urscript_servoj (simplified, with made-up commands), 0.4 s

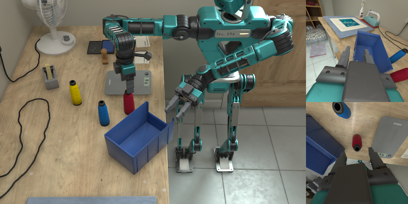R joints -11 93 34 106 -80 111 -91, 336 -457 167, 0 0 -100, -94 -34 0, 69. L joints 114 -17 -116 83 -155 43 -67, 496 -278 167, 72 -63 -28, -66 -75 1, 42. Torso joints 157. Camera 1315 -357 1075, -69 0 -72, 1 100 0
right: servoj([-0.1894, 1.6182, 0.5904, 1.8575, -1.4024, 1.9391, -1.5850])
right: rq_move(66)
left: servoj([1.9868, -0.3017, -2.0303, 1.4405, -2.6981, 0.7577, -1.1626])
left: rq_move(141)
set_torso([0.157])

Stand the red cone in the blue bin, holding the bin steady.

right: servoj([-0.1897, 1.6194, 0.5903, 1.8569, -1.4016, 1.9392, -1.5849])
left: servoj([1.9410, -0.3126, -2.0381, 1.4064, -2.7865, 0.7636, -1.1363])
left: rq_move(149)
